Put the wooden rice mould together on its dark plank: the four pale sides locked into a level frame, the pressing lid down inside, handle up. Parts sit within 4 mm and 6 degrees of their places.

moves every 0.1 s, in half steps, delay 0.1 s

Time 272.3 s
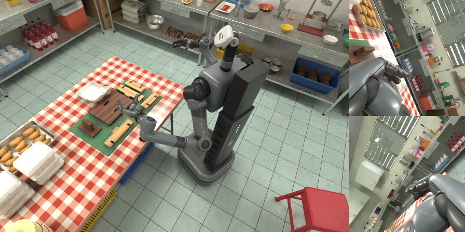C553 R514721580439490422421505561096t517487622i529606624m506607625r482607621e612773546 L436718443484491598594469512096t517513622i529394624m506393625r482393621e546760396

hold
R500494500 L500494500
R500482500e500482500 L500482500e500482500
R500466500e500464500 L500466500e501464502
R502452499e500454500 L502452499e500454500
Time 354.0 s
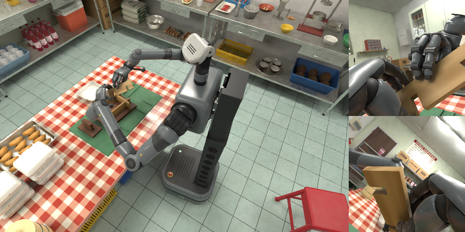C553 R416726474463571439471429436012t517532623i525561625m506561625r487540567e523715543 L405733467531569566536555425050t517487624i526421625m506421624r486457556e457735355

Rt500504500i500500499m500495500
Rt501506498i500495498m500496498 L500498500
Rt502519493i499489496m500491495r500500497
Rt504529487i499484494m500486492
Rt504530486i499484494m500485492r500500497
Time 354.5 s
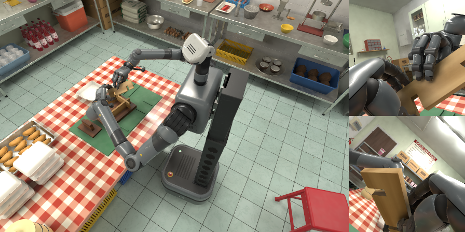C553 R416726474463571439471429436007t517534623i525558624m506559625r487540566e523715543 L405733467531569566536555425050t517487624i526421625m506421624r486457556e457735355

Rt504530486i499483493m500485492r500500497
R500500500r500500497
Rr500500497 Lt503473495i499514498m500514497
Rr500500497 Lt501491499i500505499m500505499
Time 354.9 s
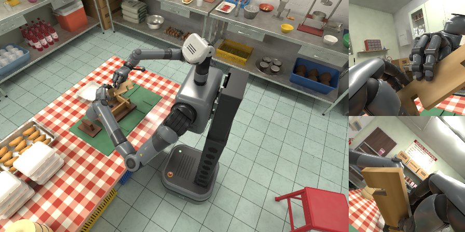C553 R416726474463570439471429436006t517536623i524558624m506558624r487540561e523715543 L405733467531569566536555425050t517487624i526421625m506421624r486457556e457735355

Lt500501500i500499500m500499500
Rr500501498 Lt500501500i500499500
Lt500501500i500498500m500498500
Lt500501500i500498500m500498500
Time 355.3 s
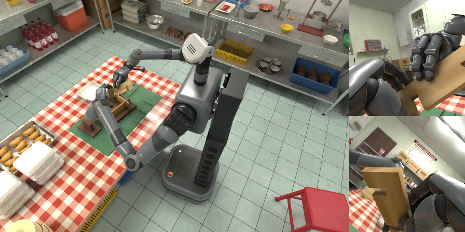C553 R416726474463571439471429436006t517536623i524558624m506558624r487541558e523715543 L405733467531569566536555425054t517490624i527419625m506420625r486457556e457735355

Rr500501499 Lt500505500i501494500m500495500r500501502
Lt500508500i501491500m500490500r500501505
Lt500506500i501494500m500492500r500501505
Lt500502500m500497500r500501505
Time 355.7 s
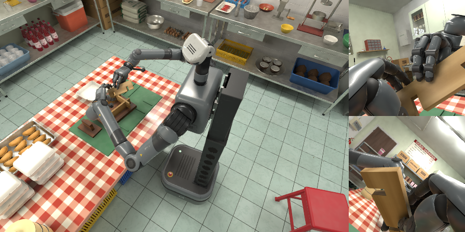C553 R416726474463571439471429436006t517536623i524558624m506558624r487542557e523715543 L405733467531569566536555425068t517496624i527411625m506411625r487458559e457735355

Lr500501505
Lr500501504
Lr500501503
L500500500
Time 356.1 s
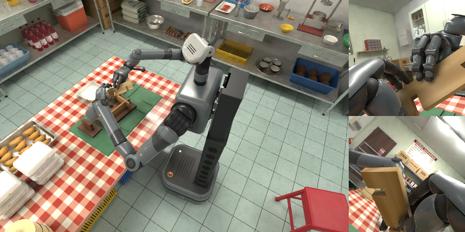C553 R416726474463571439471429436006t517536623i524558624m506558624r487542557e523715543 L405733467531569566536555425070t517497624i527410625m506410625r487459565e457735355

hold
hold
L500496497
L495488488
L490480480
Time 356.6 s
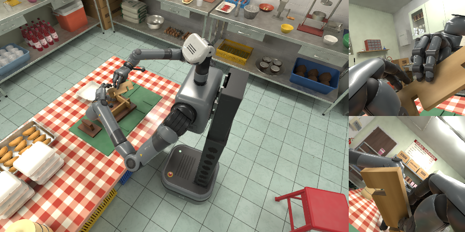C553 R416726474463571439471429436006t517536623i524558624m506558624r487542557e523715543 L405732466531569566536555425070t517497624i527410625m506410625r487460566e457734354

L484474469500502506500
L478476463498504510500t500497500i500502500m500503500
L473488463495506518500t500492500i499508500m500508500
R499500498503500500500 L468500467491508526500t500488500i499511500m500512500
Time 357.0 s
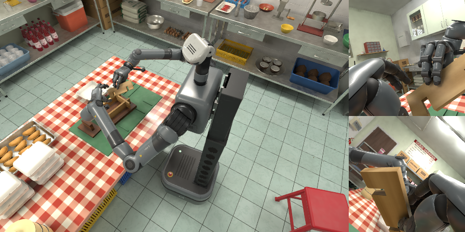C553 R416726474463571439471429436006t517536623i524558624m506558624r487542557e523715543 L400728459527572564530557423063t517493624i527414625m506414625r487460566e455732352

R493500495507504502500 L465508469491510532500t500494500i499506500m500507500
R485498492513508502500 L466514471489510533500t500492500i500503500m500504499
R477498489522510504500 L466516471488510535500t500501500i500502500m500502500
R470498484529514506500 L468514470488510535500t500497500i500504500m500503500
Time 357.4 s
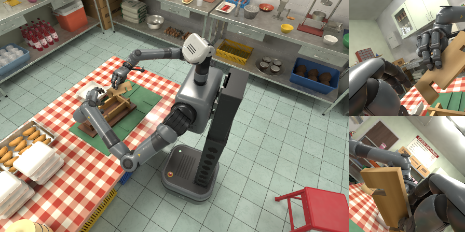C553 R414726473460574446469434432006t517536623i524558624m506558624r487542557e522712544 L393731454515581557513556418047t517485624i527420625m506422624r487460566e453729352

R464496481532516506500e470428511 L468514470489510533500t501492499i500505499m500505499
R463496482532518506500 L466516471489510533500t501479496i499510498m500510497r500500497
R463498482534518508500 L466516471489510536500t500499500i500501500m500501500r500500501
R464502481534518508500 L469516471489510536500t499507501i500497501m500496502r500500501
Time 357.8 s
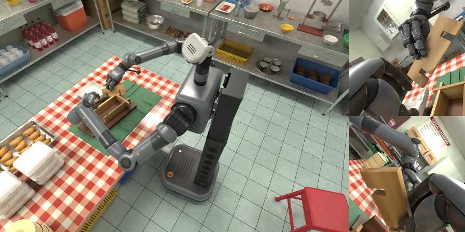C553 R405726470452583470463450422006t517536623i524558624m506558624r487542557e515699546 L385734447498586550492550414027t517472622i526429624m506430623r487460565e451726352

R464510481534516508500 L468516470489510533500
R465524478534516508500 L468516470489510533500
R460544479534518508500 L466518471488510535500m500499500
R459560480534518508500 L466518471488510535500
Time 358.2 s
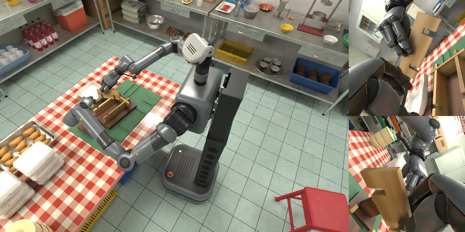C553 R397730467446584497455469416006t517536623i524558624m506558624r487542557e507694542 L377738440479587545474539412042t516482623i526424625m506424625r487460566e450725351

R460568482535518509500 L466518471489510533500
R460570482535518509500 L468518470489510533500
R462570481534518508500t506530486r500501499 L468518470488510535500
R463568482532518506500 L468520470489510536500
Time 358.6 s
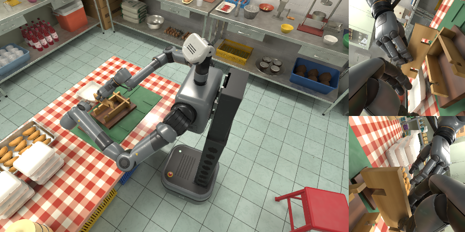C553 R387746464444578528444489418006t517536623i524558624m506558624r486542557e495709528 L368742433458582540457520412042t516483624i526424625m506424625r487460566e450723350

R470558484528514507500 L469520471489510533500
R475546487524510506500 L469518471491508532500
R488526495513506502500 L476512476493508528500
L481510482493506522500
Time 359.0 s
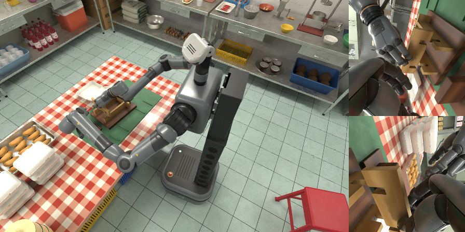C553 R382755461444570544438500422006t517536623i524558624m506558624r486543556e490714518 L361745427442572538448504415042t516483624i526424625m506424625r487460566e451723348

R501500502 L489506491495502512500
hold
hold
hold
R502502499499498498500
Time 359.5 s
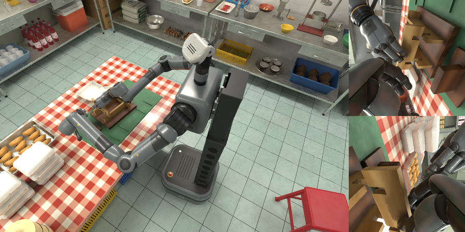C553 R382755462444570545438500422006t517536623i524558624m506558624r486543556e490714518 L359746426439570537447499415042t516483624i526424625m506424625r487460566e451723348

R503504497497496497500
R503506497496494495500
R502512499
R502522499499498498500
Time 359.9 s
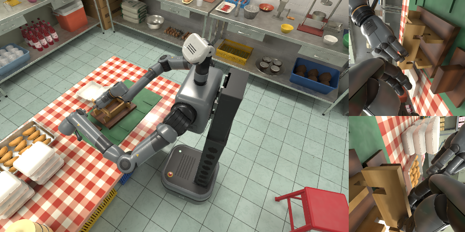C553 R382756461445572542440500420006t517536623i524558624m506558624r486543556e490714518 L360746426439570537447499415042t516483624i526424625m506424625r487460566e451723348

R502530499
R500530500
R500526500
R502520499
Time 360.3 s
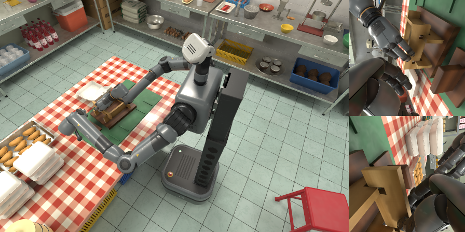C553 R382762461445573541441500420006t518536623i524558624m506558624r486543556e491716517 L360746426439570537447499415042t516483624i526424625m506424625r487460566e451723348

R502520499t504530486
R500520500
R500522500
R501522502
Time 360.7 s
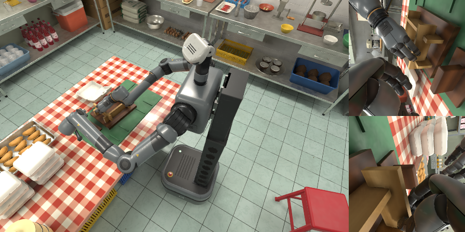C553 R382767461445572541441500419006t517536623i524558624m506558624r486543556e492719516 L360746426439570537447499415042t516483624i526424625m506424625r487460566e451723348

R501522502
R500514500
R498506501
hold
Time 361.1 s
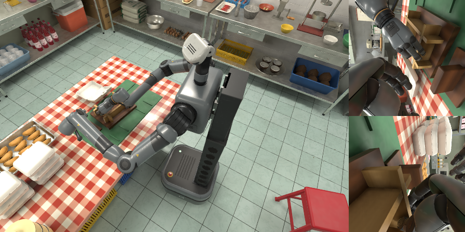C553 R382770461444572541441500419006t517536623i524558624m506558624r486543556e492721515 L360746426439570537447499415042t516483624i526424625m506424625r487460566e451723348

hold
R500502500t503523490i499487495m500489494
Rt501508498i500496499m500496499
Rt500499500i500501500m500501500
R500500500t500499500i500501500m500501500
Rt500499500i500502500m500502500
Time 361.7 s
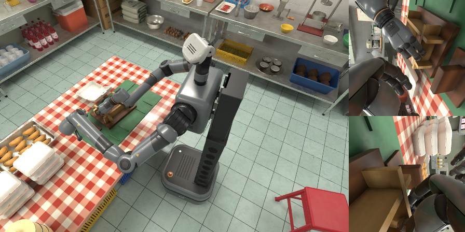C553 R382770461444572541441500419009t517534623i525559625m506559625r486543556e492721515 L360746426439570537447499415042t516483624i526424625m506424625r487460566e451723348

Rt500499500i500502500m500502500
R500500500t500495500i501506500m500506500r500499502
R500498500t500489500i501509500m500509500r500499505
R503490497t500492500r500499505 L503506503
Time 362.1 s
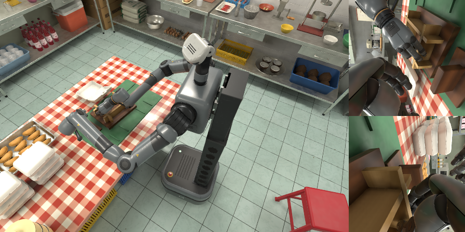C553 R382771461445572541441500420017t517530623i525564625m506564625r487542557e492721515 L360746426439570537447499415042t516483624i526424625m506424625r487460566e451723348

R507476496r500499505 L505516512
R512456495r500499505 L511532525e504508505
R516438497t500499500i500502500m500502500r500499505 L516546536
R521426511t500498500i500502500m500503500e502460538 L517550538
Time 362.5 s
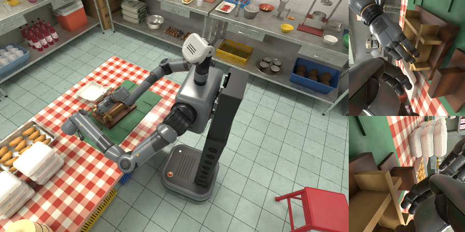C553 R384764460444572541441500419029t517524623i526570625m506570625r487541564e492719516 L361751429439570537447499415042t516483624i526424625m506424625r487460566e451725349

R522424528i500502500m500502500 L515544532
R519432537 L509524519500502500500
R515446535
R509470519
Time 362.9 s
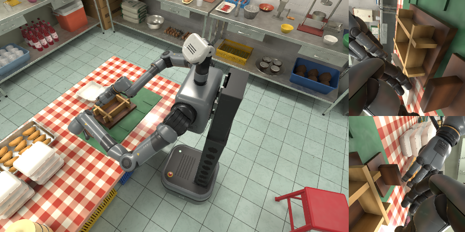C553 R388749466444572541441500419033t517522623i526572625m506572625r487540567e494711525 L363759435439570538446499416042t516483624i526424625m506424625r487460566e452728351

R502490506 L502500499
hold
hold
hold
hold
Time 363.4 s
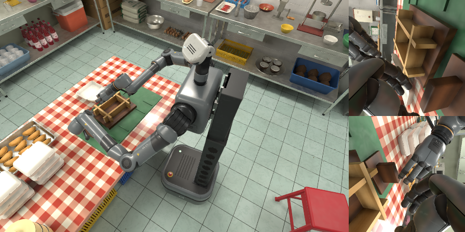C553 R389746467445572541441500420033t517522623i526572625m506572625r487540567e495709528 L364759435439570538446499416042t516483624i526424625m506424625r487460566e452728351

R509500522 L500512500t500499500i500501500m500502500
R520500547 L500526500t501491499i500505499m500505499r500500499
R528500571 L500538503t500498500i500503500m500503500r500500501
R534500584 L501542504t500497500i500502500m500502500r500500501
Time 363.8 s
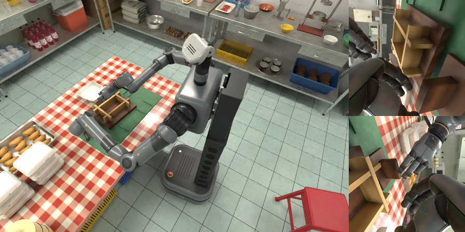C553 R392746473445572541441500419033t517522623i526572625m506572625r487541567e498708531 L364762434439570538446499416035t517478623i526427624m506427624r487460566e453729352

R535500591 L501538502t501488498i499506499m500507498r500500498
R535500591 L502530499t500497500i500504500m500505500r500499500
R534500590e561466545 L500518500t500498500i500504500m500504500r500500501
R534500590 L500508500t500505501i500503501m500503501r500500501
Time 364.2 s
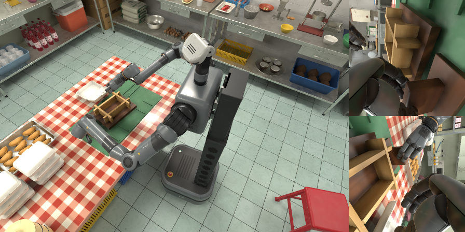C553 R400746493444572541441500419033t517522623i526572625m506572625r487541567e512705542 L364770435439570538446499416024t517473623i525432624m506432624r487459566e454731354

R535500591 Li500504500m500504500
R538500592 Li500505500m500504500
R537498590 Li499505500m500501500
R533500586 Lt500496499i500502499m500502499
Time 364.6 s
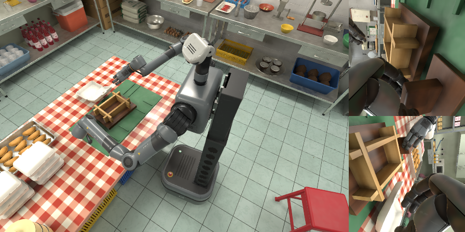C553 R408746513444572541441500419033t517522623i526572625m506572625r487541567e526697550 L364771435439570538446499416024t517476623i525436625m506436625r487460567e454731354

R527500573 L499500496t501483496i499507497m500507497r500500498
R521500557 Lt502472491i499512495m500512494r500500497
R512500532 L499496498t503470489i499515495m500514494r500500497
L500486500t503472489r500500497
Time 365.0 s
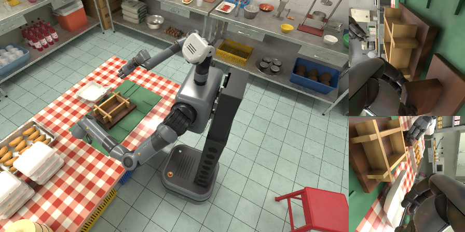C553 R414746527444572541441500419033t517522623i526572625m506572625r487541567e536689553 L363771435439570538446499416016t517470622i525437624m506437623r487460564e454731354

L503468503500498500500t504472489i499516495m500515494r500500497
L507448505500494500500i499517494r500500497
R503498500 L513426515500488500500r500500497
L520412523500480500500
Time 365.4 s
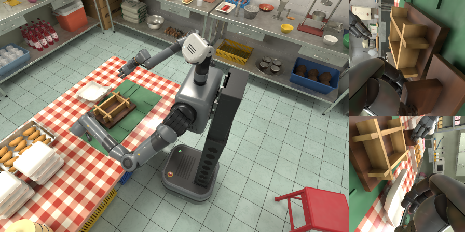C553 R413746527445573541441500419033t517522623i526572625m506572625r487541567e536689553 L364763435438570536449499414016t517470623i525438624m506438624r487460561e454730352

L525410529501474502500r500499497
L529422533500468500500
L530446537500466500500
L530470540500464500500t503471488i499516494r500499499
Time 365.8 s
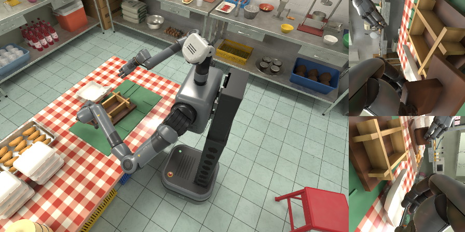C553 R414746527445572541441500419033t517522623i526572625m506572625r487541567e536689553 L369745441432570522468499405016t517470623i525438624m506438624r487459557e454729349

L533488540500462500500
L533494540501462502500
L533498540501462502500
L530500540500460500500e518542566
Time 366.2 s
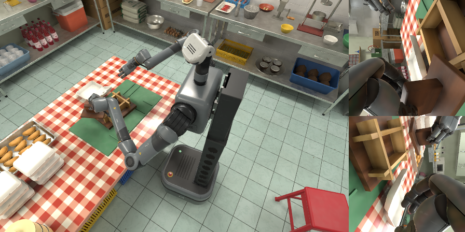C553 R414746527445573541441500419033t517522623i526572625m506572625r487541567e536689553 L377743450429570500499499400016t517470623i525438624m506438624r486458557e458737358

R500500500 L530498540500460500500
L530498540500462500500
L530498540498462501500
L530500540498460501500
